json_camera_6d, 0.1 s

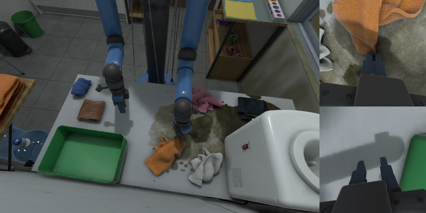R -194 8 776, 1 67 74, 11 74 -67, 30. L 118 153 774, 10 67 74, -45 -63 63, 3. Base. Camera 1540, 2 -46 -89
{"right": {"position": [-0.194, 0.008, 0.776], "rotation": [0.993, -0.092, 0.069, 0.115, 0.738, -0.665], "gripper": 0.030}, "left": {"position": [0.118, 0.153, 0.774], "rotation": [-0.889, 0.395, -0.232, -0.446, -0.633, 0.633], "gripper": 0.003}, "base": [0.000, 0.000, 0.000]}

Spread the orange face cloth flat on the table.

{"right": {"position": [-0.194, 0.008, 0.776], "rotation": [0.993, -0.092, 0.069, 0.115, 0.738, -0.665], "gripper": 0.030}, "left": {"position": [0.132, 0.131, 0.787], "rotation": [-0.881, 0.409, -0.236, -0.462, -0.644, 0.610], "gripper": 0.005}, "base": [0.000, 0.000, 0.000]}
